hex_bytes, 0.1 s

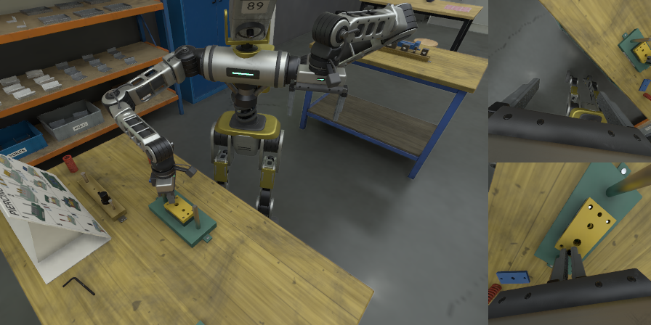R -233 703 597, 0 100 0, 13 0 -99, 8. L 189 387 629, 0 100 0, -98 0 19, 110. Base. Camera 776, 1 67 74, 100 -1 0

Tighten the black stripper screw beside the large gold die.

7FE8057FF7FF802A88FF4800800800800800800000800800800
